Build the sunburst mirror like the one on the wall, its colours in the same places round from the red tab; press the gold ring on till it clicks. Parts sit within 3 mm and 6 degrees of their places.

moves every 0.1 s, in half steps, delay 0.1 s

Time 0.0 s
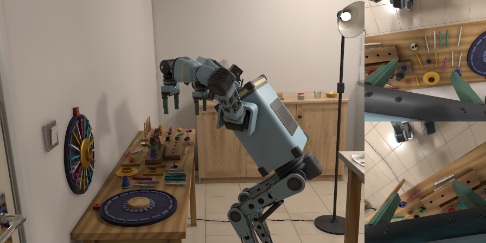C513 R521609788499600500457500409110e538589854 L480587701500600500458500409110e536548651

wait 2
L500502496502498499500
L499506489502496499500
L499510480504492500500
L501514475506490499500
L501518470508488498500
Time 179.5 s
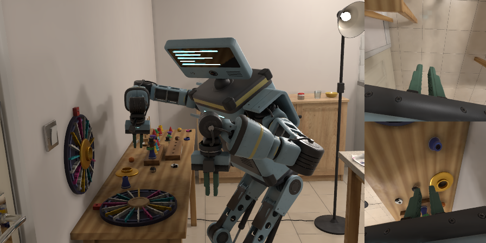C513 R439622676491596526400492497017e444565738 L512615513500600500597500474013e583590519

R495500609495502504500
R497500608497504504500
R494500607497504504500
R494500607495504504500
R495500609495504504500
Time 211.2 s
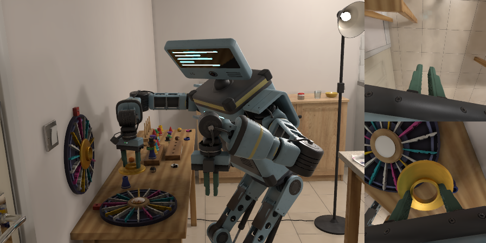C513 R435634633501600500410500543056e440575710 L512615513500600500597500474013e582591519

R524522397
R523536405e526516407
R521554414
R516560437
R509554467498498501500
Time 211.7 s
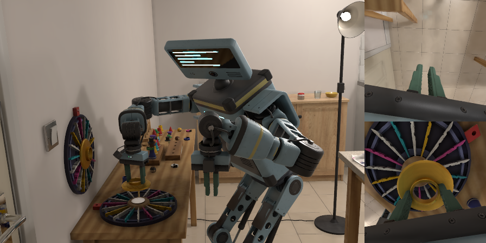C513 R442644605501600501410500543056e448582680 L512615513500600500597500474013e582591519

R501536488
R499516498
R500504500
hold
hold
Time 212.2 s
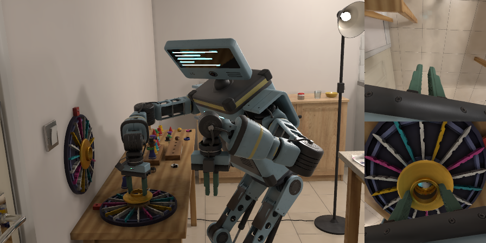C513 R443651602500600500410500543056e449585678 L512615513500600500597500474013e582591519

R500506500
R500514500
R502520499
R500518500
R500516500
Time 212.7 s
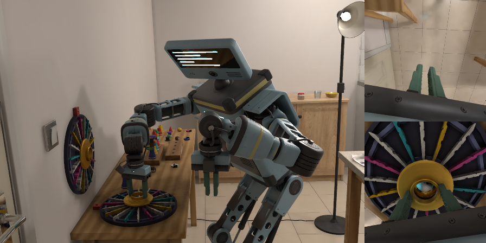C513 R443655602500600500410500543056e449587678 L512615513500600500597500474013e582591519

R500514500
R500514500
R500514500
R501520502
R501526502
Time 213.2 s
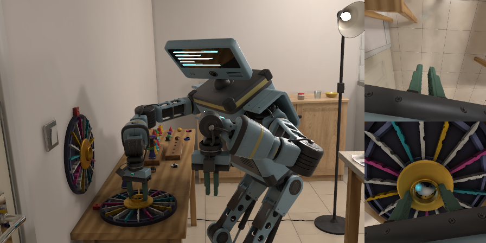C513 R443656602500600499410500543056e449588678 L512615513500600500597500474013e582591519

R501532502
R501536502
hold
R501536502502502499500
hold
R501534502
R501532502
